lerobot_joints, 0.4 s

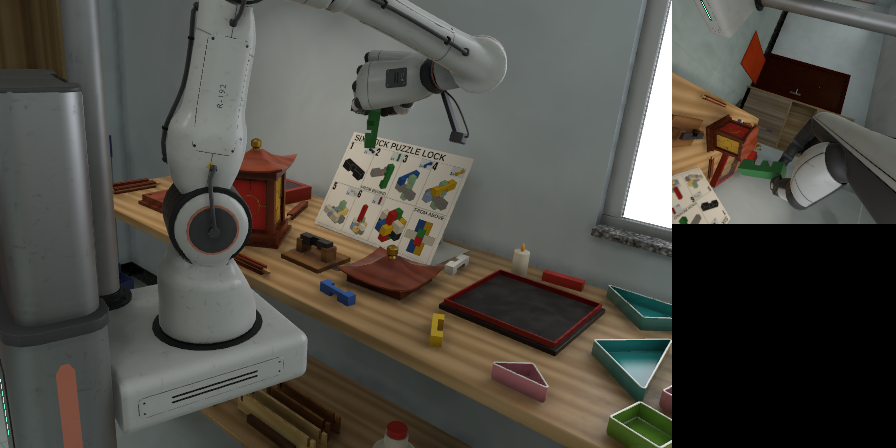R joints 14 2 111 19 129 119, 493 161 413, 47 80 -38, -86 51 2, 7, tips 21 45 176, 22 84 178, 9 64 90, -15 60 80, -31 59 72. Torso joints 488. Base. Camera -270 -795 585, 55 77 -33, 82 -57 5
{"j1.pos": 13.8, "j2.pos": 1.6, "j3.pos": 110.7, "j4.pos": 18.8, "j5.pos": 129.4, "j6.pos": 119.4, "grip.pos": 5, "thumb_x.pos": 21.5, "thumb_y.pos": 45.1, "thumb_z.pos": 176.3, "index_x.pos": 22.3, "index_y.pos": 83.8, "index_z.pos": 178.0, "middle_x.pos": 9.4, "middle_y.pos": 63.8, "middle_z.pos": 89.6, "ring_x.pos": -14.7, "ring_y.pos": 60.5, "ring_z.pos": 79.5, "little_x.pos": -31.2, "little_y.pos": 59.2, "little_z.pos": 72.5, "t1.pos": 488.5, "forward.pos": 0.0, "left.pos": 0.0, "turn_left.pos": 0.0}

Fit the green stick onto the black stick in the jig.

{"j1.pos": 11.8, "j2.pos": 4.6, "j3.pos": 107.7, "j4.pos": 17.3, "j5.pos": 129.3, "j6.pos": 119.9, "grip.pos": 0, "thumb_x.pos": 23.6, "thumb_y.pos": 67.2, "thumb_z.pos": 169.5, "index_x.pos": 25.4, "index_y.pos": 62.7, "index_z.pos": 170.4, "middle_x.pos": 9.3, "middle_y.pos": 63.5, "middle_z.pos": 89.6, "ring_x.pos": -15.1, "ring_y.pos": 60.9, "ring_z.pos": 78.9, "little_x.pos": -30.3, "little_y.pos": 58.9, "little_z.pos": 73.1, "t1.pos": 488.4, "forward.pos": -0.1, "left.pos": 0.2, "turn_left.pos": 0.0}
